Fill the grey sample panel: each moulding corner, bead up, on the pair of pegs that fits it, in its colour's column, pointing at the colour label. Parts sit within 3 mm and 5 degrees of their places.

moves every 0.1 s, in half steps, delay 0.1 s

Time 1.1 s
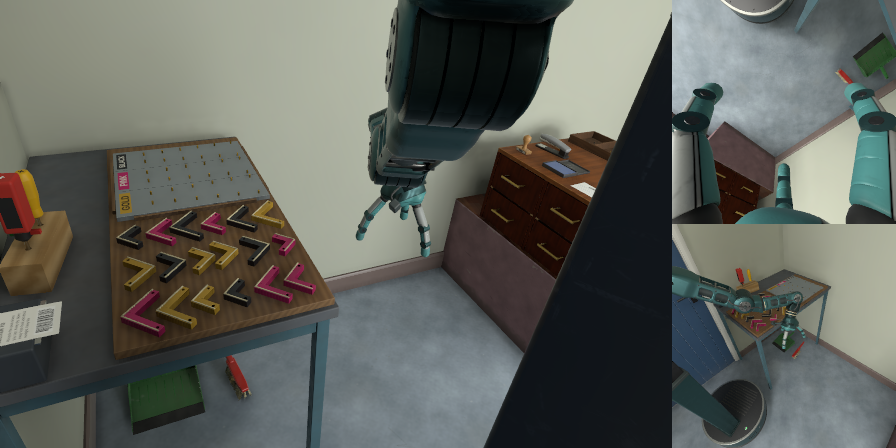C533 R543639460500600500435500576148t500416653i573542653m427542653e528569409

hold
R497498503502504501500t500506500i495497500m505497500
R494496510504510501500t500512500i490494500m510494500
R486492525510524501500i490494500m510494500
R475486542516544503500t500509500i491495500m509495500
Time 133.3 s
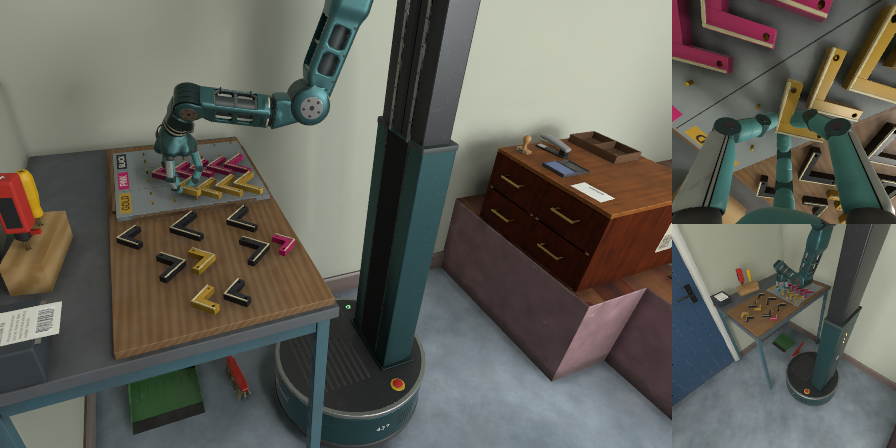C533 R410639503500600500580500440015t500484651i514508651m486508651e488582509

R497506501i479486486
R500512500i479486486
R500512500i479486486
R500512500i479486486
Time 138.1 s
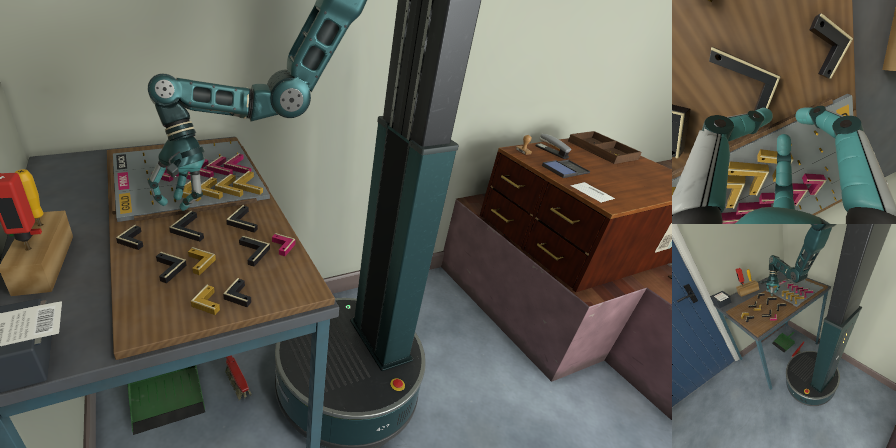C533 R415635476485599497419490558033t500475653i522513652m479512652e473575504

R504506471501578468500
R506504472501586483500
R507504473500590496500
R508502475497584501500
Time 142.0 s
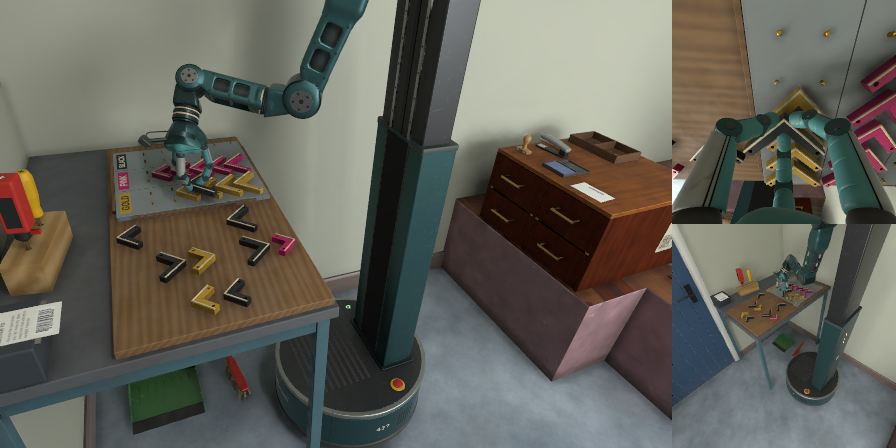C533 R418636508500600499511501599015t500485652i514508651m485509652e485581520

R502500632m524485484
R502500632502502501500
R502500632
R502500632
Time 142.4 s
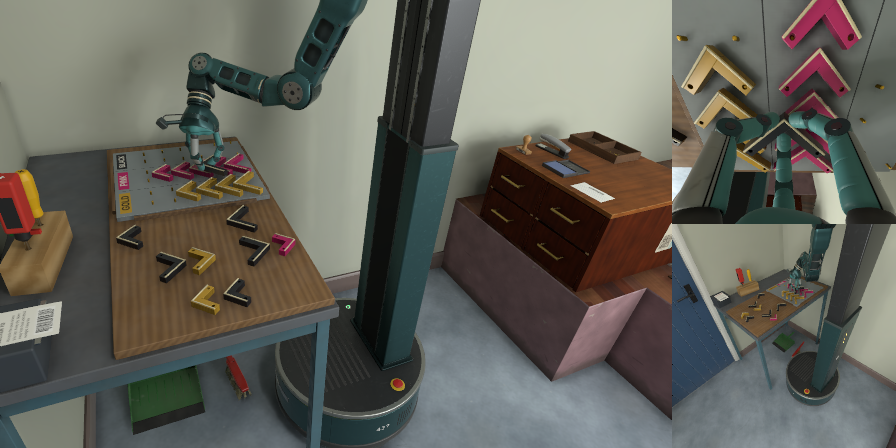C533 R418636536499600499512501599015t500485652i514508651m485509652e481578530

R503500630
R503500619503500499500
R501500603
R502500577
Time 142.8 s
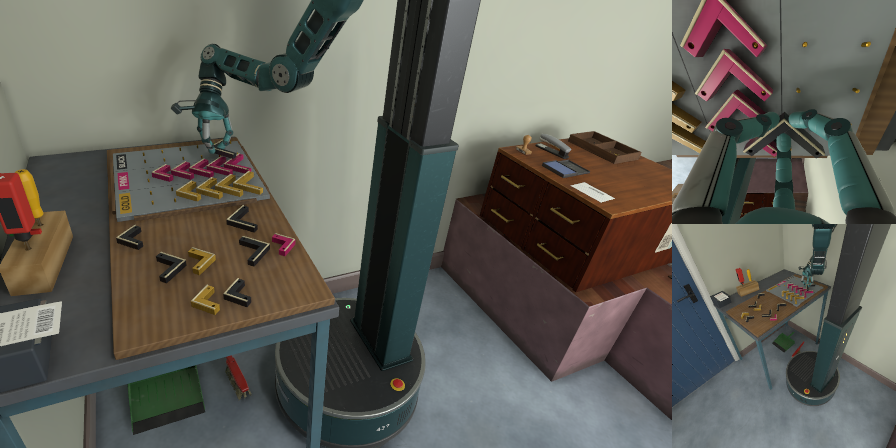C533 R419636563500600499512501599015t500485652i514508651m485509652e474571544

R502502551
R501506527
R500510511i479489487m524485484
R499512502i479489487m524485484
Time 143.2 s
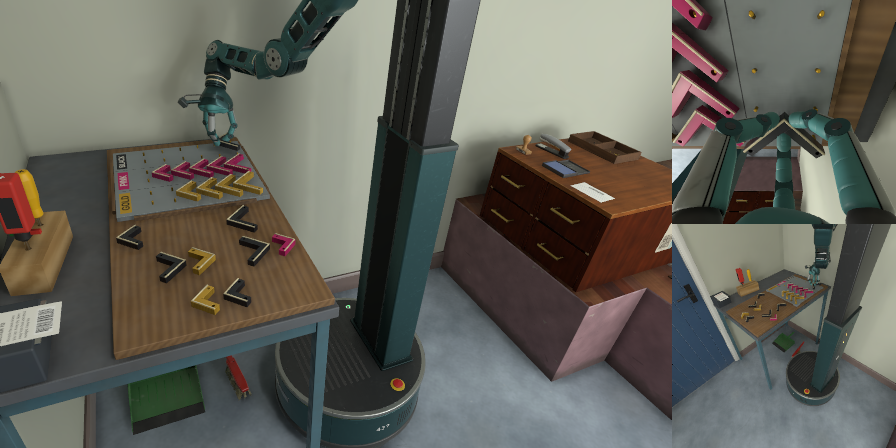C533 R419637573500600500512500599015t500485652i514508651m485509652e472567550

R500510500i479489487m524485484
Ri479489487m524485484
Ri479489487m523485484
Ri479489487m523485484
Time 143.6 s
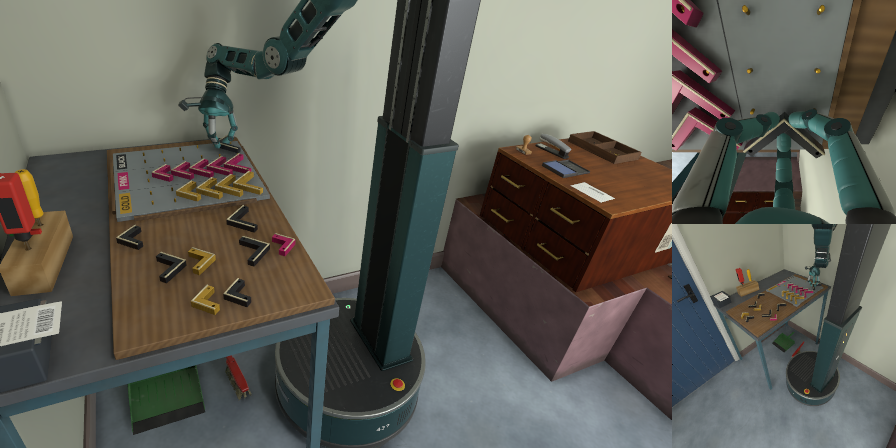C533 R419639573500600500512500599015t500485652i514508651m485509652e471567550

R501500498i479489487m523485484
Ri479489487m523485484
Ri479489487m523485484
Ri479489487m523485484
Rt499519490i479489487m523484484
Rt499519490i479489487m523484484
R498502499498498495500t499519490i479489487m523484484
R498506499497496492500t499519490i479489487m523484484
R498506499498498495500t499519490i479489487m523484484
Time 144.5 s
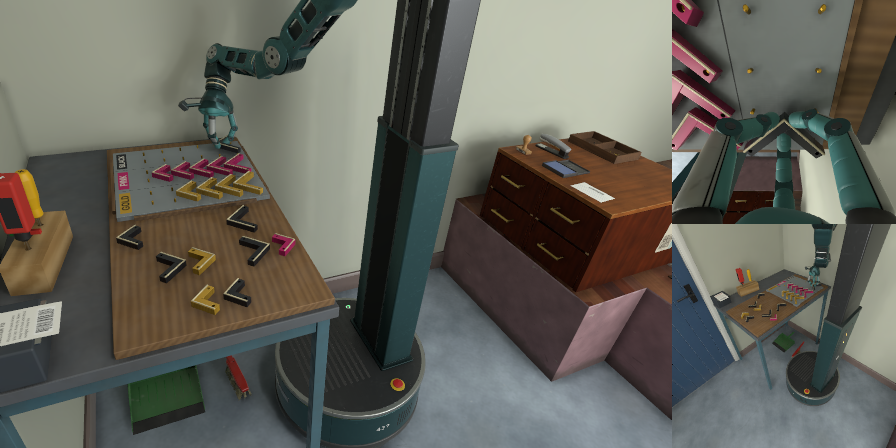C533 R419639572502600499511501599015t500485652i514508651m485509652e469564551

R500508500t499519490i479489487m523484484
R500510500t499519490i479489487m523484484
R500510500t499519490i479489487m523484484
R501510498t499519490i479489487m523484484
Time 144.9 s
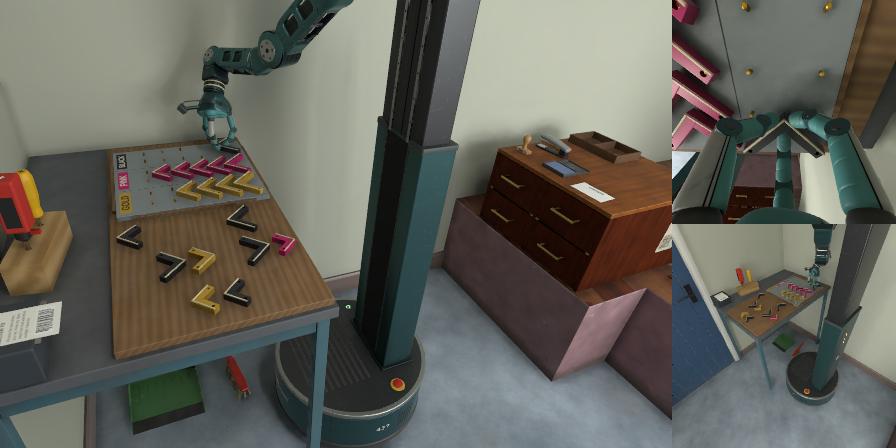C533 R419641572504600498510501599015t500485652i514508651m485509652e468563552

R500508500t499519490i479489487m523484484
Rt499519490i479490487m523484484
Rt499519490i479490487m523484484
Rt499519490i479490487m523484484
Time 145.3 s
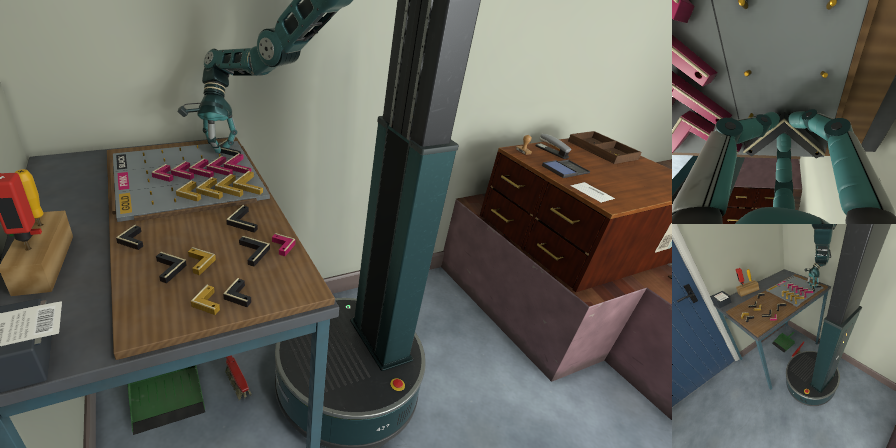C533 R419643572504600498511501599015t500485652i514508651m485508652e467562552

Rt499519490i479490487m523484484
Rt499519490i479490487m523484484
Rt499519490i479490487m523484484
Rt499519490i479490487m523484484
Rt499519490i479490487m523484484
Rt499514493i483492491m518487489
Rt500505498i494497497m506495497
Rt500499500i501500500m499500500
R500502500t500499500
Rt500498500i501501500m499501500
Rt500498500i502501500m498501500
hold
Rt500498499m498501499
Ri501501500
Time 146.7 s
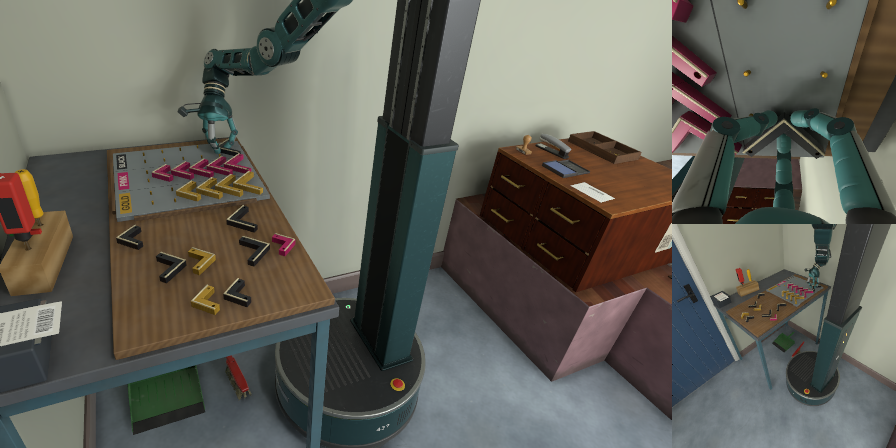C533 R419643572504600498510501599023t500481652i516510652m482510652e467562552

Rt500499500m500500499
R500498500t500497500i503502500m499501500
R500490500
R500482500m498501501
R501476498t500498501i502501501
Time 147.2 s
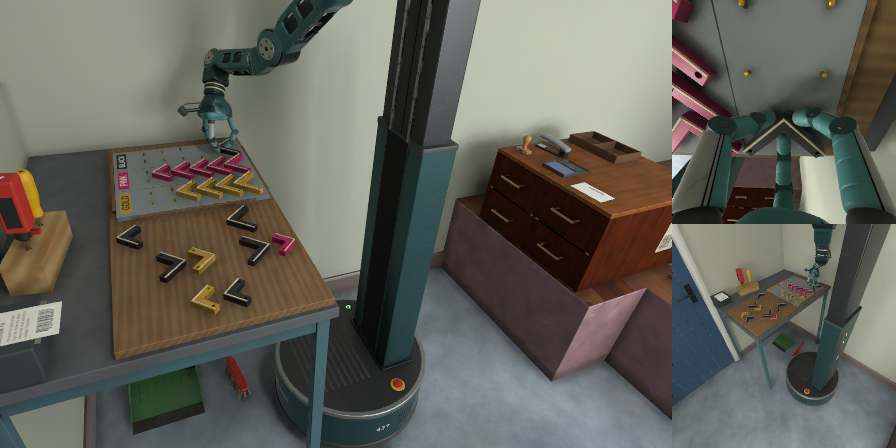C533 R419641573504600498510501599028t500478652i519511652m481511652e468563552

R501474494
R503480477500494500500
R507488453500490500500
R514496421504488506500
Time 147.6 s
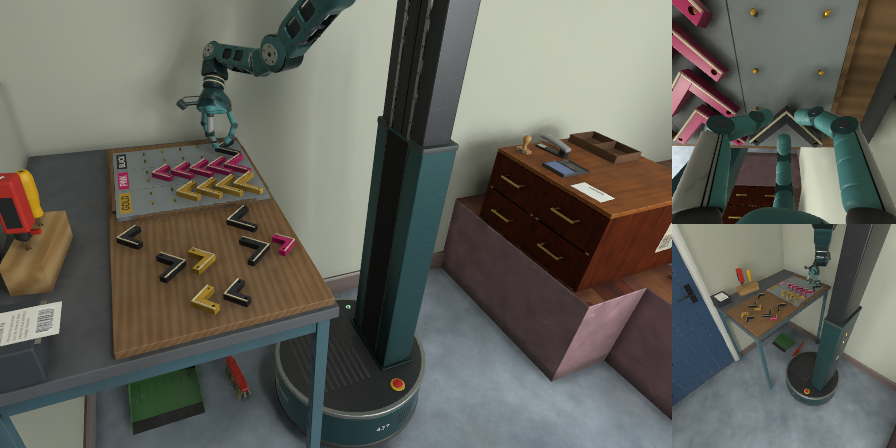C533 R420637569504600499508501600030t500476653i520512653m480512652e471568547

R518500397508486512500
R523500381506484511500
R524500373502480510500
R523502371501476507500
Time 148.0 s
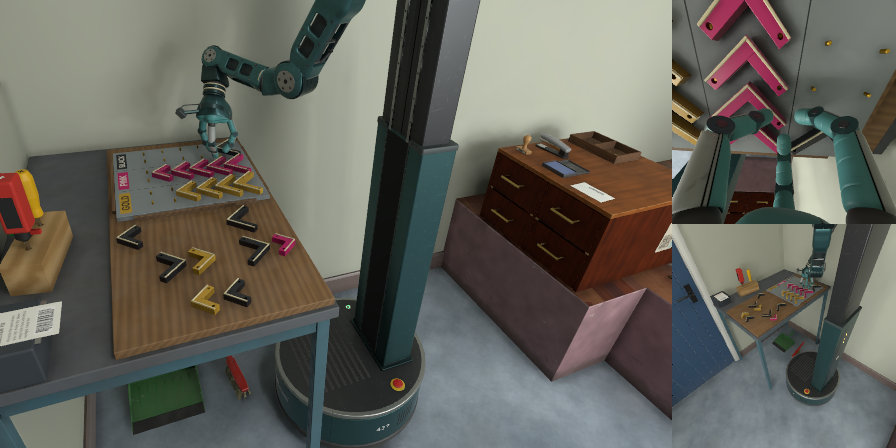C533 R423636547496600503497497600031t500476653i520512653m480512652e485580530

R522502372498472504500
R521500372497470501500
R521500372496468498500
R521500370495468496500
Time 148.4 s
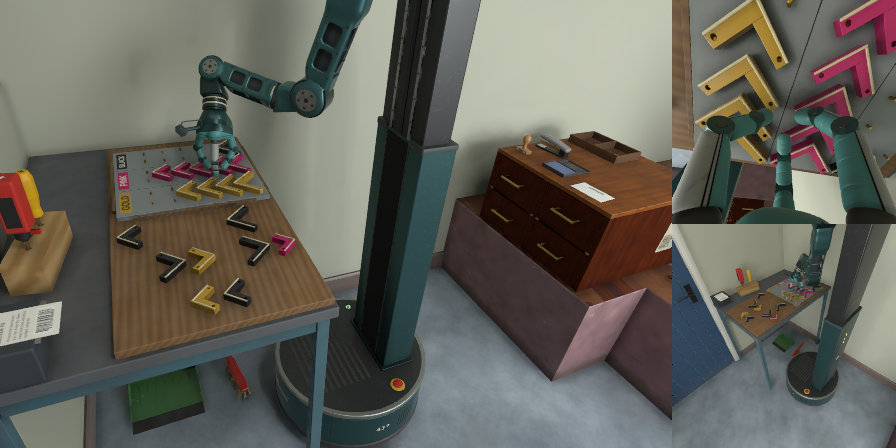C533 R428636519493600502476496597031t500476653i520512653m480512652e492584519

R521500372496466494500
R521500372499466493500
R519500371499466493500
R519502371498466495500
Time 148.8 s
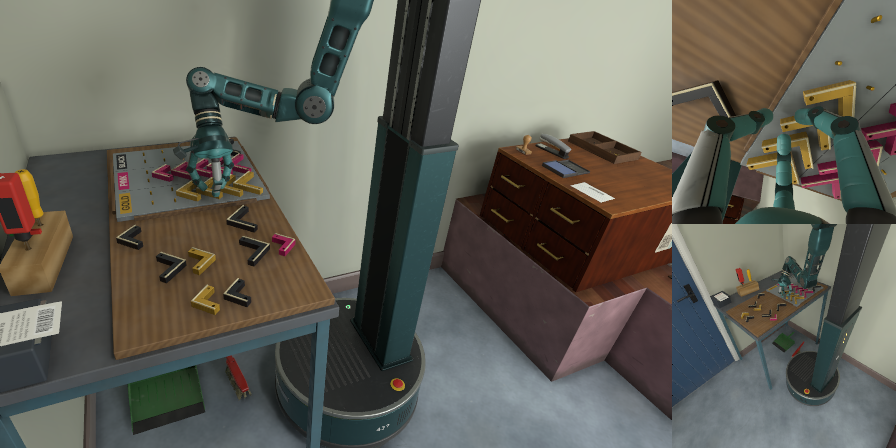C533 R433636491497600500452498588031t500476653i520512653m480512652e491583512

R519500371500466496500
R521500370499468497500
R520498369499468497500
R519500382499472497500
